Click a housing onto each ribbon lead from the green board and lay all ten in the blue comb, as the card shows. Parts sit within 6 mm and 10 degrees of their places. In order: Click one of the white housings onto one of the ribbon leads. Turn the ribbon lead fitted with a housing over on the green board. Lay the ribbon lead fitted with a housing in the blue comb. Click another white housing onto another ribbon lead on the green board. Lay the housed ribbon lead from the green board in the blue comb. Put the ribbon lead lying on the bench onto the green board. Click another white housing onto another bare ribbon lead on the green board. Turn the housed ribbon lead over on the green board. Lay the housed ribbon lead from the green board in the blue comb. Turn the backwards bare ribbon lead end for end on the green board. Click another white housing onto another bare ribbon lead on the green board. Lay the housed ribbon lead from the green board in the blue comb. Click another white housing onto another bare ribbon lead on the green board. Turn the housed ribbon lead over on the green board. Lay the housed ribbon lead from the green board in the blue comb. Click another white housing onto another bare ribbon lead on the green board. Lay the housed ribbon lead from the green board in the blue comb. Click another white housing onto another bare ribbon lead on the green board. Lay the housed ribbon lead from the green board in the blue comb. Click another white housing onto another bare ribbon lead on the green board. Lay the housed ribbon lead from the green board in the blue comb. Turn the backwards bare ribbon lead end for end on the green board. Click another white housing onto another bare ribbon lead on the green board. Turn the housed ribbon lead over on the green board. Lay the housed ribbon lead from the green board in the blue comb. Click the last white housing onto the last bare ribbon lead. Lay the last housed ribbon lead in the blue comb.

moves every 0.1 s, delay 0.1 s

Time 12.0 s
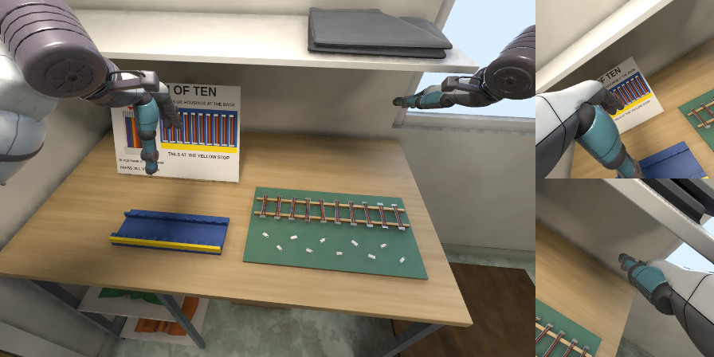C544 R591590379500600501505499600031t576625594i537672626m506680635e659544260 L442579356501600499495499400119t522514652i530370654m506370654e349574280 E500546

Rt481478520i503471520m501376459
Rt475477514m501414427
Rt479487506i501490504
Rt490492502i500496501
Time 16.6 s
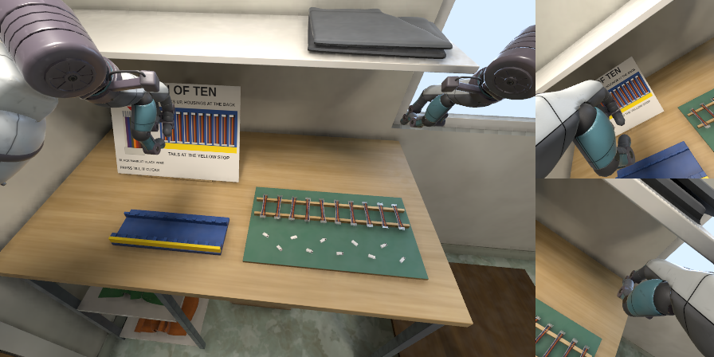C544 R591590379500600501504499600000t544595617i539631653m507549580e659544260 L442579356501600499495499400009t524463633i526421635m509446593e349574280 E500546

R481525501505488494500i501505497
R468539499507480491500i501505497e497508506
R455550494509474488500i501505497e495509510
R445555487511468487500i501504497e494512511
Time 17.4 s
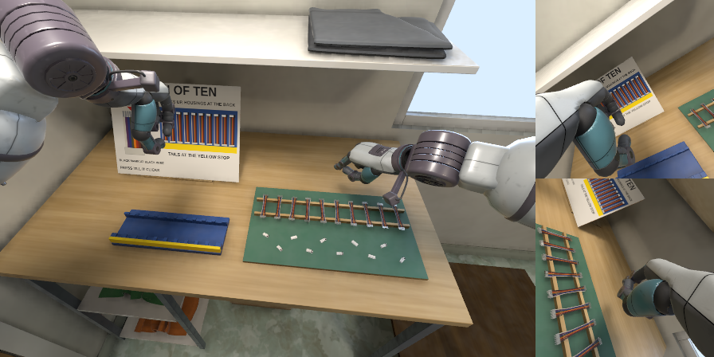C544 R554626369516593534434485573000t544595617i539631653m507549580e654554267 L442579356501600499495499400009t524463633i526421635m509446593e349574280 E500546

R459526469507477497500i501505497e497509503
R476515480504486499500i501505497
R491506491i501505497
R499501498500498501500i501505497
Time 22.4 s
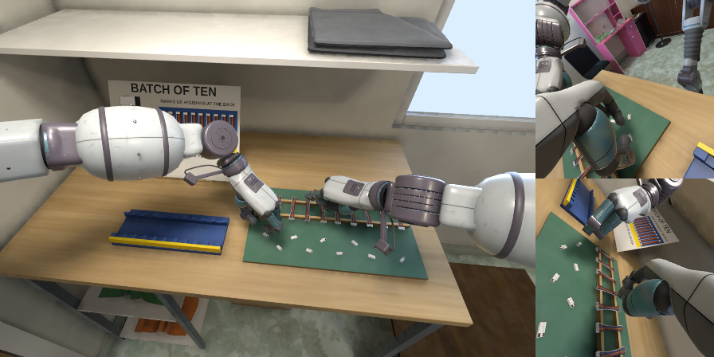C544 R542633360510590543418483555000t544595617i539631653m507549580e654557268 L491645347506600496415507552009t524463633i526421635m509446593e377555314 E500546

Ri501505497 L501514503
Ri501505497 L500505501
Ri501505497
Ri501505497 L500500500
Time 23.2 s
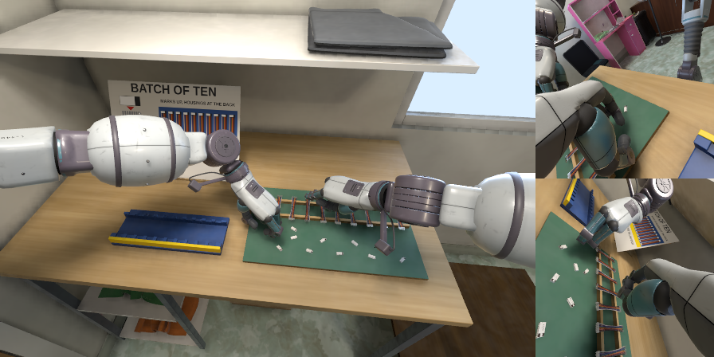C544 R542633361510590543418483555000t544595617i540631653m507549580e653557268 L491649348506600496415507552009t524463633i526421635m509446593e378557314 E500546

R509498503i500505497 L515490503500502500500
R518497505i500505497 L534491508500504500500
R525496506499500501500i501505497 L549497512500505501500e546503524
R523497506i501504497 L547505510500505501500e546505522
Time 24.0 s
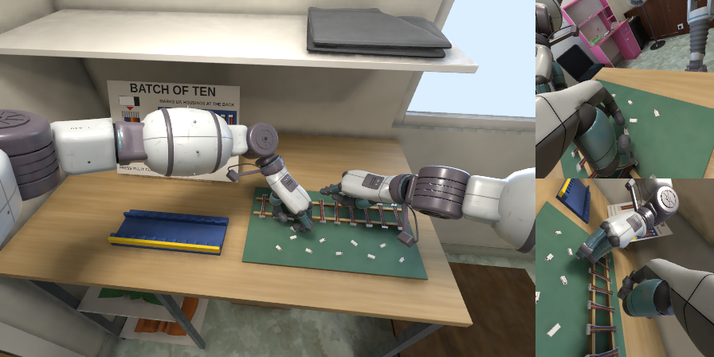C544 R553632363509590542418482555000t544595617i540631653m507549580e657552262 L511649353505600495419507559009t524463633i526421635m509446593e398559324 E500546

Ri501505497
Ri501505497
Ri500505497
Ri500505497
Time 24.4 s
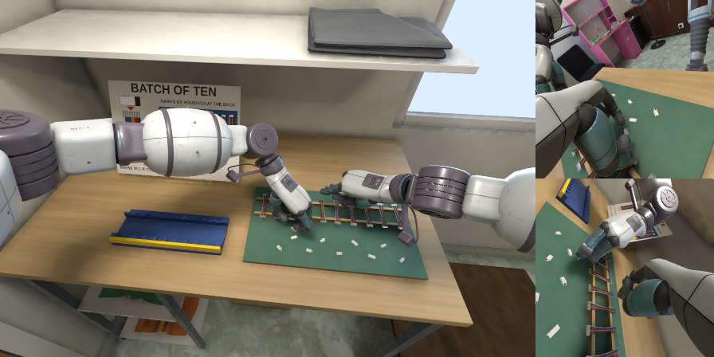C544 R553632363509590542418482555000t544595617i540631653m507549580e657552262 L511649353505600495419507559009t524463633i526421635m509446593e398559324 E500546

R500500500i500505497
Ri501505497
Ri501505497
Ri501505497
Ri501505497
Ri501505497 L502501499
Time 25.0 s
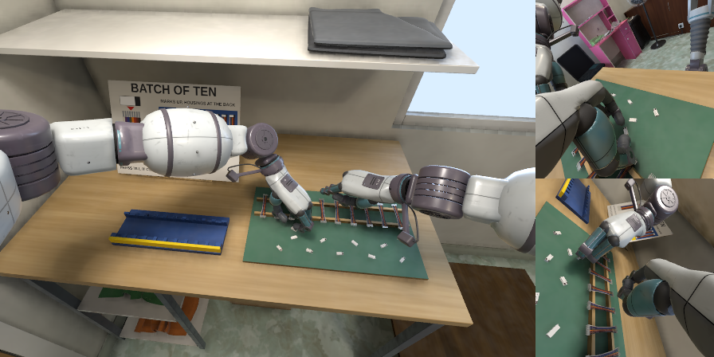C544 R553632363509590542418482555000t544595617i539632653m507549580e657552262 L511649353506600495419507559009t524463633i526421635m509446593e398559324 E500546

Ri501504497 L506504496501499500500
Ri501504497 L508506495
Ri501505497 L506507497500499500500
Ri500505497 L503507499
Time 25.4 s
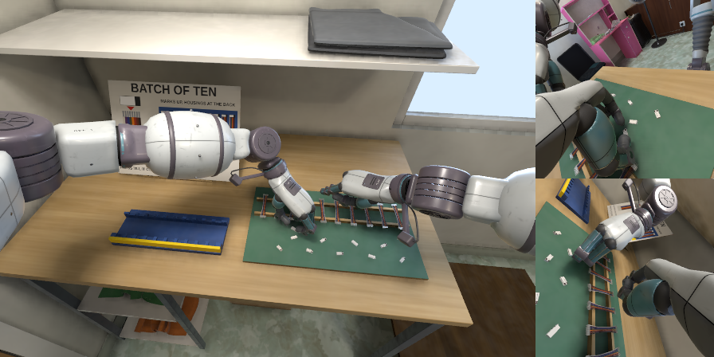C544 R553632364509590542418482555000t544595617i540631653m507549580e657552262 L513651351505600496419507558009t524463633i526421635m509446593e399561324 E500546

Ri500505497 L501507500
Ri500505497 L500506500
Ri501505497
Ri501505497
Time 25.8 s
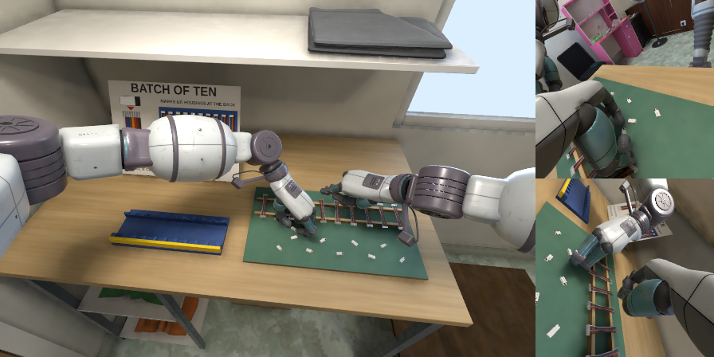C544 R553632364509590542418482555000t544595617i539631653m507549580e657552262 L514653351505600496418507558009t524462633i526421635m509446593e400562324 E500546

Ri501505497 L500502501500500500500
Ri501505497
Ri501505497
Ri501505497 Lt499499500i500501500
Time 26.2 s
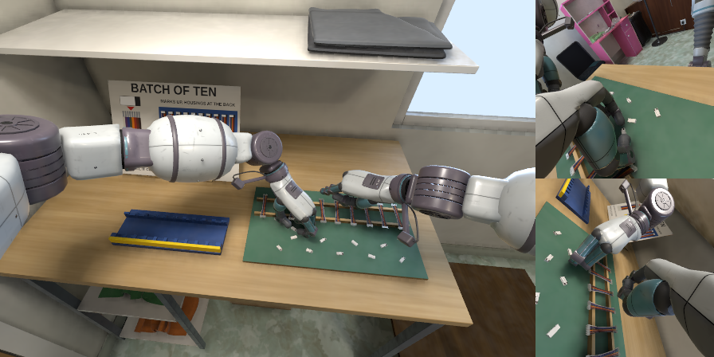C544 R553632364509590542418482555000t544595617i540632653m507549580e657552262 L514653351505600497418506557008t525462633i526421635m509446593e400562324 E500546

Ri501505497 Lt499495500i500505500
Ri501504497
Ri500504497 Li501505500
Ri500505497 L500500500t500498500i501505500
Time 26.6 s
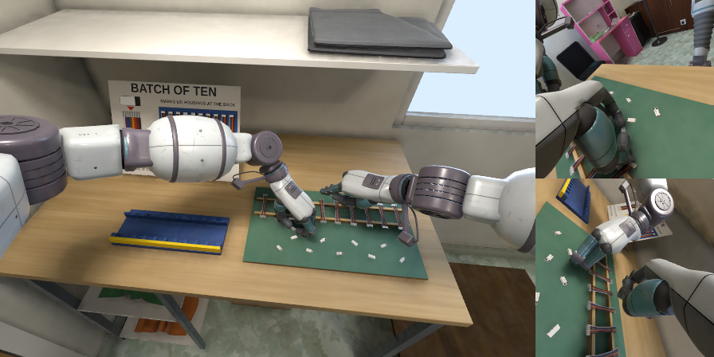C544 R553632363509590542418482555000t544595617i540631653m507549580e657552262 L514653351505600496418506557002t524458633i527425635m509446593e400562324 E500546

Ri500505497 Lt500502499i500501499
Ri501505497 Lt500499498i500503498m500500497
Ri501505497 Lt501495497i501505497m500501496
Ri501505497
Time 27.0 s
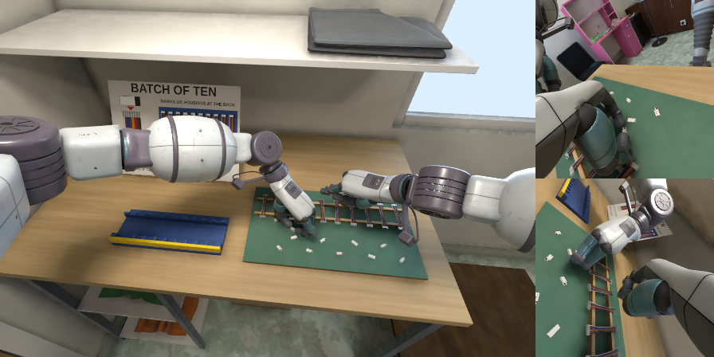C544 R553632363509590542418482555000t544595617i539631653m507549580e657552262 L514653351505600496418506557002t524459632i527426635m509446591e399562324 E500546

Ri501505497 Lt501493498i501506498m500500496
Ri501505497 Lt501495499i501504499m500500496
Ri501505497 Lt500497499i500503499m500500496
Ri501505497 Lm500500496
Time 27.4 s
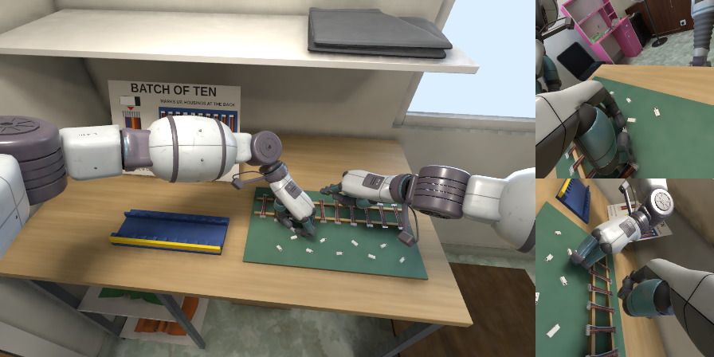C544 R553632364509590542418482555000t544595617i540631653m507549580e657552262 L514653351505600496418506558002t524458633i527426636m509447586e399562324 E500546

Ri501505497
Ri500505497 Lm500499497
Ri500505497
Ri500505497
Ri501504497
Ri501504497
Ri501504497
Ri501505497 L500499500
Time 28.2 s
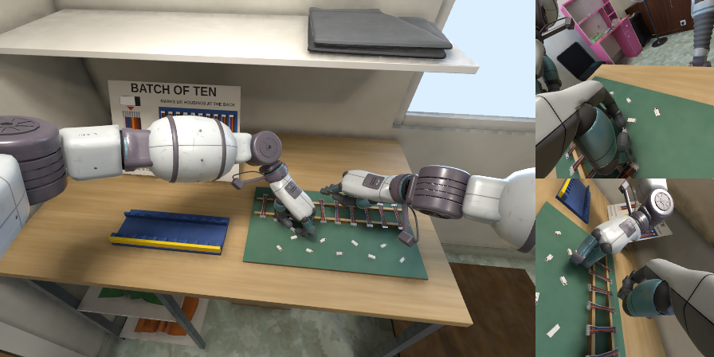C544 R553632363509590542418482555000t544595617i539631653m507549580e657552262 L514653351505600496418506558002t524458633i527426636m509446582e399562324 E500546

Ri501505497 L500496500
Ri501505497 L500492500
Ri501505497 L500489500e498491501
Ri501505497 L499487501500498500500e497490501
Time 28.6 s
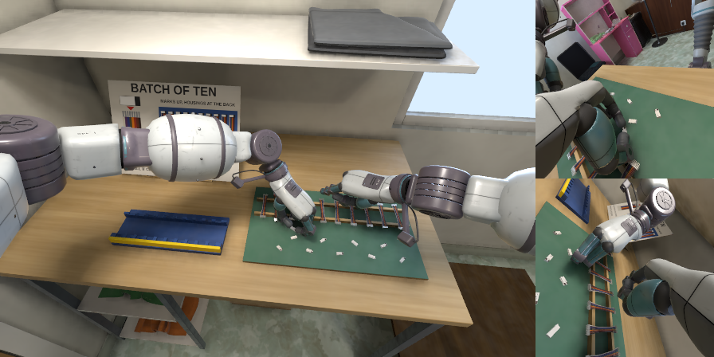C544 R553632363509590542418482555000t544595617i540631653m507549580e657552262 L514651351505600496418506557002t524458633i527426636m509446582e399560324 E500546

Ri500505497 L498486504499496500500e495490500
Ri500505497 L493484513498491501500
Ri500505497 L487481523497487501500
Ri501505497 L482482532497485501500
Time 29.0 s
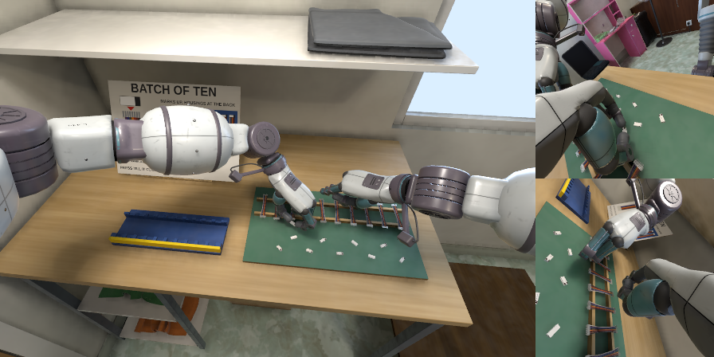C544 R553632364509590542418482555000t544595617i539631653m507549580e657552262 L512645355505600495414506550002t524458633i527426636m509446582e395556324 E500546

Ri501505497 L480487535496484500500e488492496
Ri501505497 L479492538496483501500e491493497
R499500500i501505497 L478495539497483501500e493496498
R493500501i501505497 L479500538497484501500m500499500e495499498
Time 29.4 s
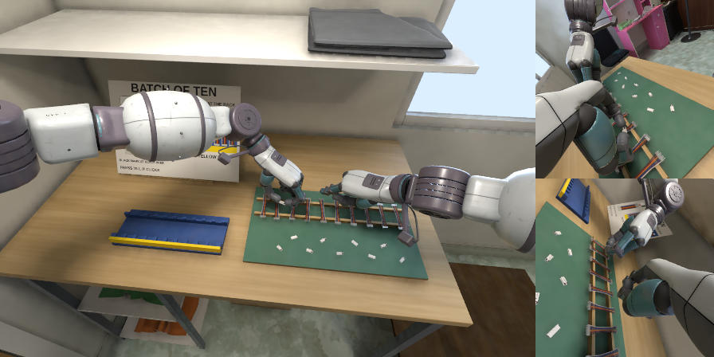C544 R553632364509590542418482555000t544595617i539631653m507549580e657552262 L504640369505599490404508528002t524458633i527426636m509446582e392554322 E500546

R485500503i501505497 L479503538497484501500e498501499
R470500506i501505497 L480510535497484501500i501504498m500499499e500504499
R457502508i501505497 L483516531498485501500t501496499
R447503508i501505497 L490519519498488501500t501495498i501505497m500500498
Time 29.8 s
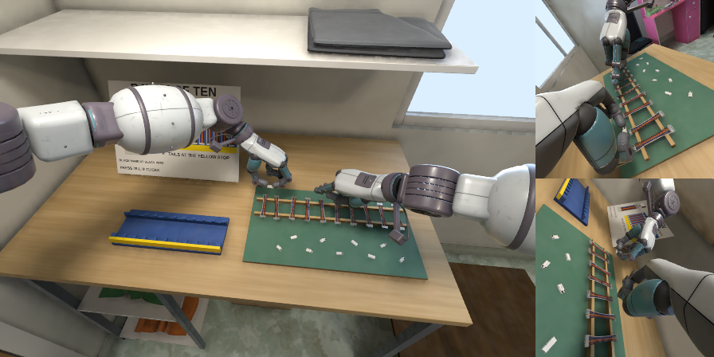C544 R544632365509590542419482555000t544595617i540632653m507549580e652556271 L495642384506599487400507506003t524458633i527426636m509444581e392555322 E500546

R445503509i500504497e470519543 L496516508499492501500i501506497
R446503508i500504497e468517542 L500509501t501494498
R449504507i500504497e467517538 L500503499501499500500t501496498i501504498m500500499
R461504505i501505497e473515527 Lt500497499i500503499
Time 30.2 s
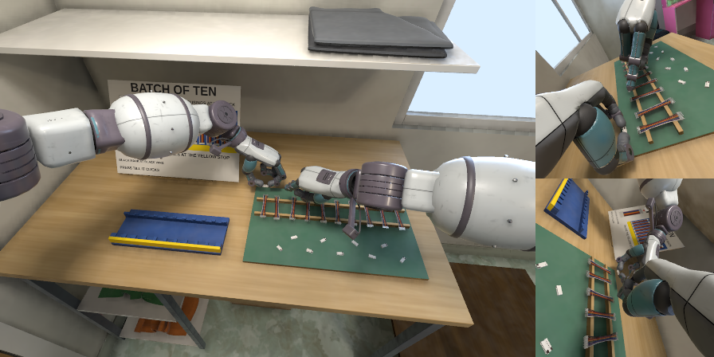C544 R522633368509590542419483555000t544595617i539631653m507549580e639563287 L493647387507599486400506496003t524459633i527427635m509445579e392557321 E500546

R474505503i501505497e482511517 Lm500500501
R488504501i501505497 Lm500500502
Ri501505497 L501500500
Ri501505497
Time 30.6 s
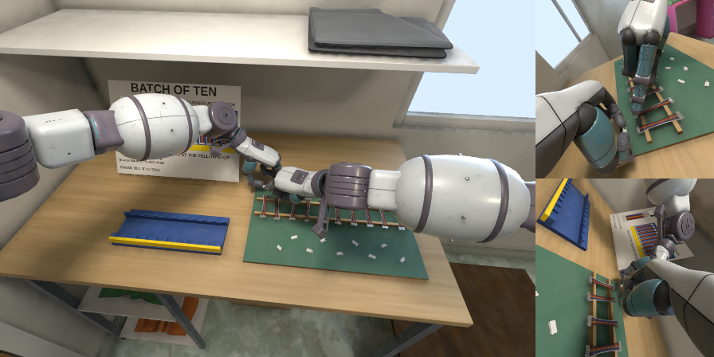C544 R513635370509590542419483556000t544595617i539631653m507549580e634566292 L493647387507599486400506496003t524459633i527427636m509445580e392557321 E500546

Ri501505497
Ri501505497
Ri500505497
R499500500i500505497
Ri501505497
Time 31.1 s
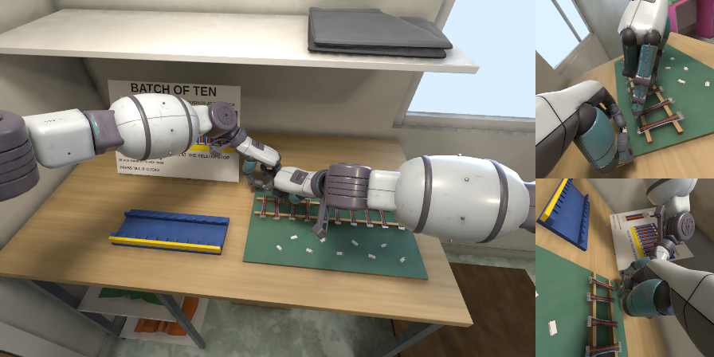C544 R513635370509590542419482555000t544595617i539631653m507549580e634566292 L493647387507599486400506496003t524459633i527427636m509445581e392557321 E500546

R499499500i501505497
Ri501505497
Ri501505497
Ri501505497
Ri501505497
Ri500504497
Ri500504497
Ri500505497
Ri501505497
Ri501505497
Ri501505497
Ri501505497
Ri501505497
Ri501505497
Ri501505497
Ri501505497
Ri500505497
Ri500505497
Ri500505497
Ri501504497
Ri501504497
Ri501504497
Ri501505497
Ri501505497
Ri501505497
Ri501505497
Ri501505497
Ri500505497
Ri500505497
Ri500505497
Ri501505497
R501500501i501505497
R504498502500499500500i501505497
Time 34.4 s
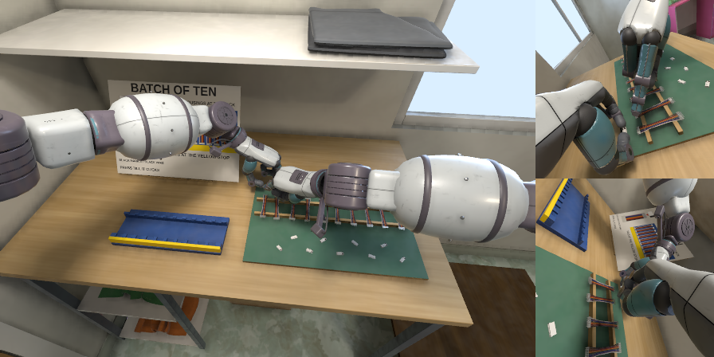C544 R512634370509590542419482555000t544595617i539631653m507549580e634566292 L493647387507599486400506496003t524459633i527427636m509445581e392557321 E500546

R506497502i501505497
R507496502500499500500i501505497
R505498501500499500500i501505497
R503499501i501504497
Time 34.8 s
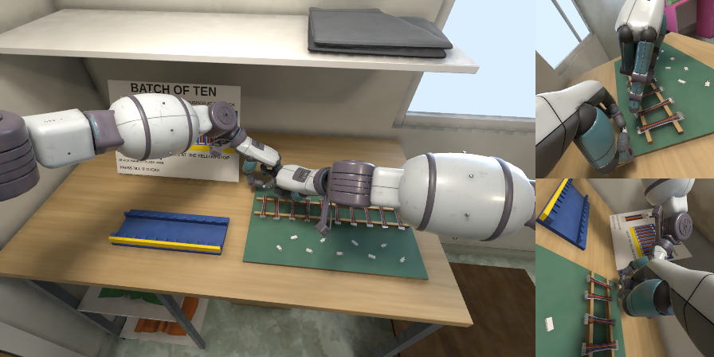C544 R515633371508590542418482554000t544595617i540632653m507549580e636564291 L493647387507599486400506496003t524459633i527427636m509445581e391557321 E500546

Ri501504497
Ri500505497
Ri500505497
Ri500505497
Ri501505497
Ri501505497
Ri501505497
Ri501505497
Ri501505497
Ri501505497
Ri501505497
Ri501505497
Ri501504497
Ri500504497
Ri500505497
Ri500505497
Ri501505497
Ri501505497
Ri501505497
Ri501505497
Ri501505497
Ri501505497
Ri501505497
Ri501505497
Ri500505497
Ri500504497
Ri500504497
Ri501504497
Ri501505497
Ri501505497
Ri501505497
Ri501505497
Ri501505497
Ri501505497
Ri501505497
Ri500505497
Ri500505497
Ri500505497
Ri501505497
Ri501505497
Ri501505497
Ri501505497
Ri501504497
Ri501504497
Ri501505497
Ri501505497
Ri500505497
Ri500505497
Ri501505497
Ri501505497
Ri501505497
Ri501505497
Ri501505497
Ri501505497
Ri500504497
Ri500504497
Ri500505497
Ri501505497
Ri501505497
Ri501505497
Ri501505497
Ri501505497
Ri501505497
Ri501505497
Ri501505497
Ri500505497
Ri500505497
Ri501504497
Ri501504497
Ri501504497
Ri501505497
Ri501505497
Ri501505497
Ri500505497
Ri500505497
Ri500505497
Ri501505497
Ri501505497
Ri501505497
Ri501505497
Ri501505497
Ri501505497
Ri501505497
Ri501505497
R498505499i500505497 L500501499501499501500
R495516497500500499500i500504497 L500503498502498502500
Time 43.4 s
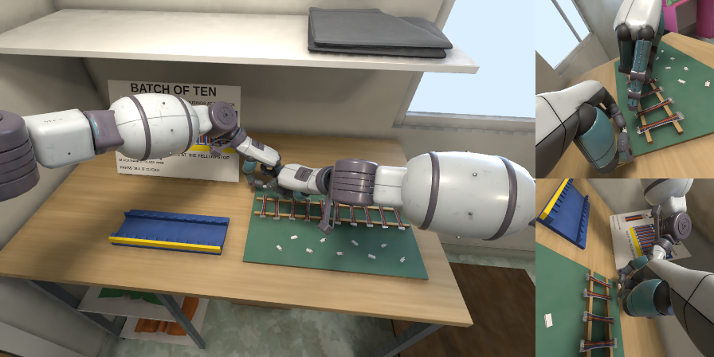C544 R515633371508590542418482554000t544595617i540632653m507549580e636565291 L493647387507599486400506496003t524459633i527427636m509445581e391557321 E500546

R493525495i501504497 L500504496503496503500
R493525495i501504497 L499505496504495504500
R495520497i501505497e495512500 L499505495504496504500
R498514499i501505497e497507500 L499505495504496504500t501497498i500502499m500500501
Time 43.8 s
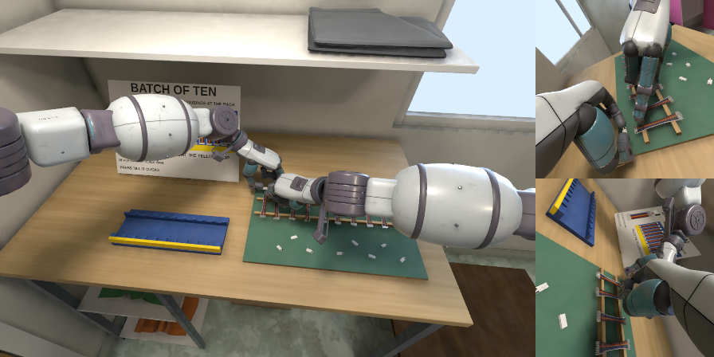C544 R512642369509590542417483554000t544595617i540631653m507549580e633571291 L493649386503600491400502490003t524459633i527427636m509445581e389553321 E500546

R500509500i501505497e499504499 L500503496503497503500
R500506499i501505497e499503499 L500502498502498501500
R500504500i501505496e500502500
R500504501e499501501
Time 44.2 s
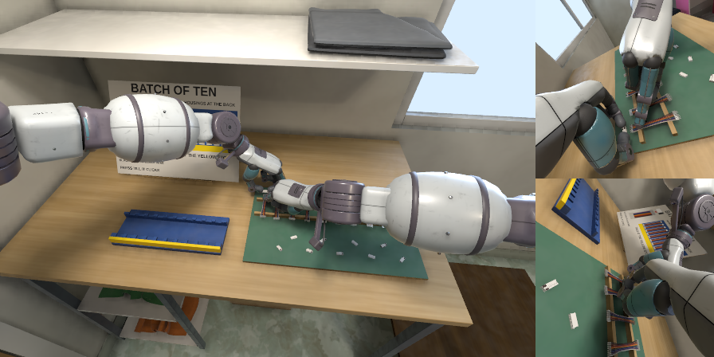C544 R512646369509590543418483554000t544596617i539632653m507549580e633573291 L493650385500600495401499487003t525458633i527426636m509445582e388551321 E500546

R500504502i501504496
R501504501i501503497 L500499501
R501506499i501501498
R502506499i501501499
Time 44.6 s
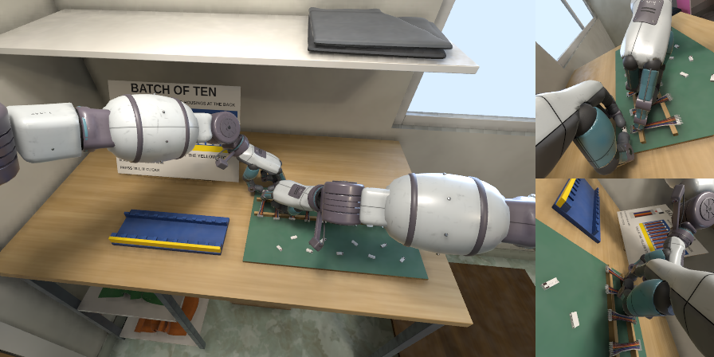C544 R512647369509590543418482554000t544596617i540638648m507549580e633573291 L493650385500600495401499487003t525458633i527426636m509445582e389551321 E500546

R502507499i501498501
R502508499
R502509499i502496502
R502510499i503494503
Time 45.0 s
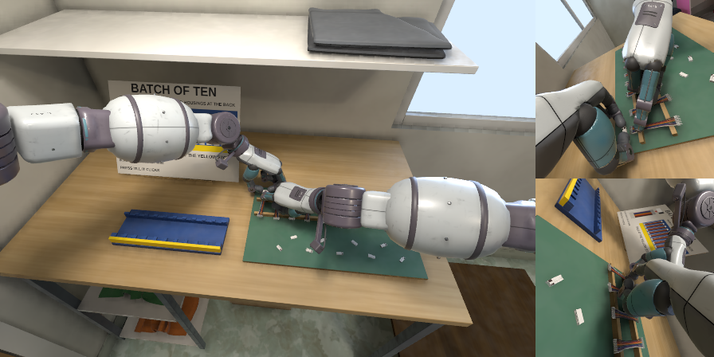C544 R513648369507590543418481554000t544596617i538641646m507549580e633575290 L493650385500600495401499487003t525458633i527426636m509445582e388551321 E500546

R502511499
R502510500499500497500i504490504
Ri504489505
Ri505488505
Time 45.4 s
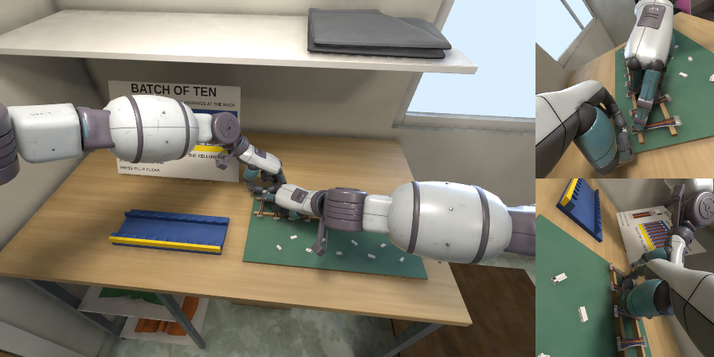C544 R513649369506589545418479553000t544596617i538643646m507549580e634576289 L493650385500600495401499487003t525458633i527426636m509445582e388551321 E500546

Ri505487506
Ri505487505
Ri505487505
Ri506488505 L500501502
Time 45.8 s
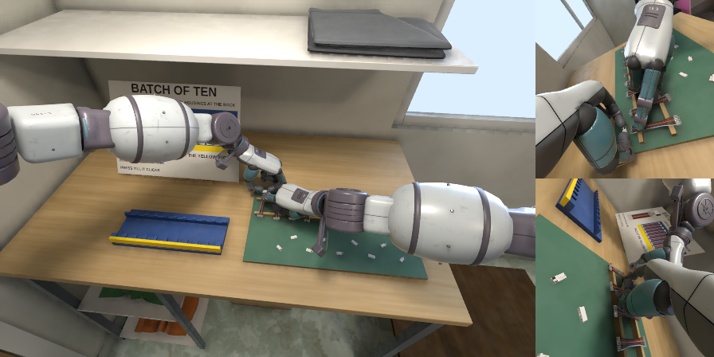C544 R513649369505589545418478553000t544596617i539642647m507549580e634576288 L493650385500600495401499487003t525458633i527426636m509445582e388551321 E500546

Ri506487505
Ri505486505 L500501502
Ri505484506
Ri505483506
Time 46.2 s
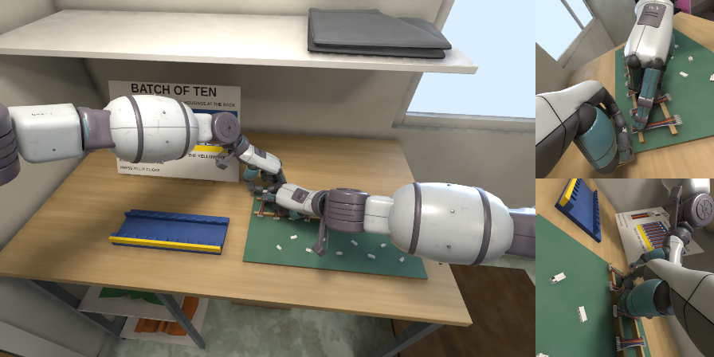C544 R513649369505589545418478553000t544596617i540641648m507549580e634576288 L493650386500600495401499487003t525458633i527426636m509445582e389551321 E500546

Ri505483506
Ri504482506 L499500499500504500500e501498501
Ri504481506 L499500496500507500500
R501511500 L499500496500506500500
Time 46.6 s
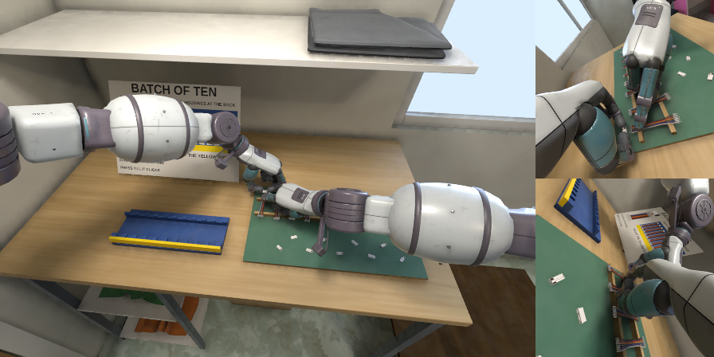C544 R513648369505589545418477553000t544596617i540640649m507549580e634576288 L493650385500600495400499492003t525458633i527426636m509445582e389551322 E500546

Ri504481505
R501511500i504482505 L500501500
Ri504481505 Lt500498499i501503498
Ri504481505 L500502500
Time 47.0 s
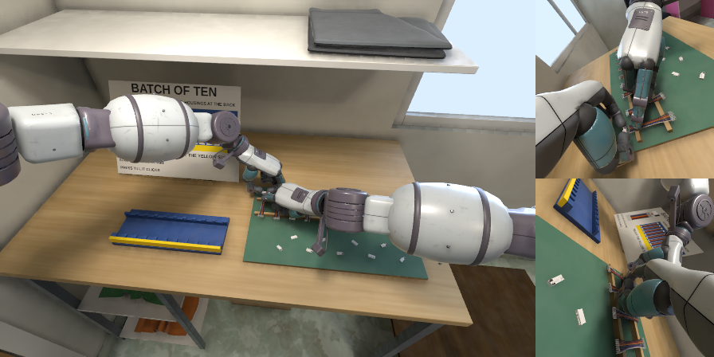C544 R513648370505589545418477553000t544596617i540638649m507549580e634576288 L493650384500600495400499494003t524458633i527426636m509445582e389552321 E500546

Ri504481505 L500502501
Ri504480506 L500502501
Ri503480506
L500502501
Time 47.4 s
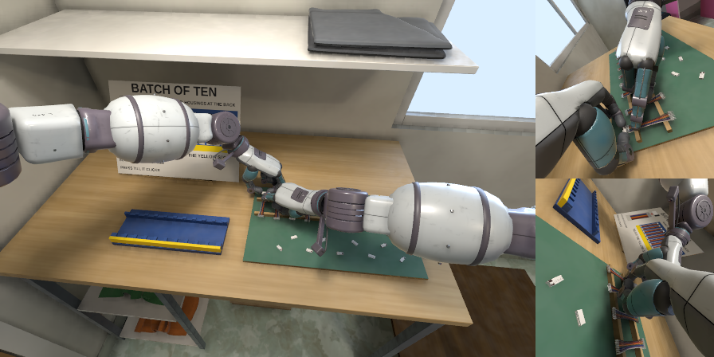C544 R513648370505589545419477553000t544596617i541637649m507549580e634576288 L492650384500600495400499494003t524459633i527427635m509445582e389552321 E500546

hold
hold
Ri503480506 L500500501
Ri503479506 L501500501
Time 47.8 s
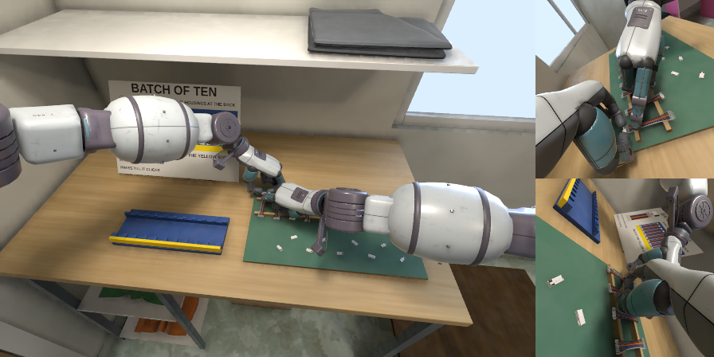C544 R513648370504589545418477553000t544596617i540637649m507549580e634576288 L492650384500600495400499494003t524459633i527427635m509445582e389552321 E500546

hold
Ri503479505 L502501501
L502501501
L502501501
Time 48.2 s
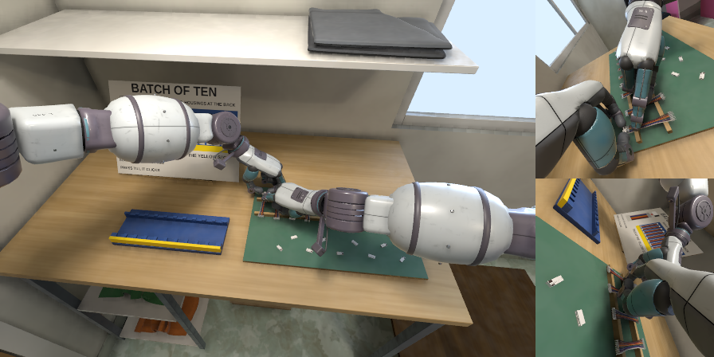C544 R513648370504589545418477553000t544596617i540636649m507549580e634576288 L493650384500600495400499494003t524459633i527427635m509445582e389552322 E500546

L502501501
L501501500500502500500
L500501500500505500500
L500501499500507500500
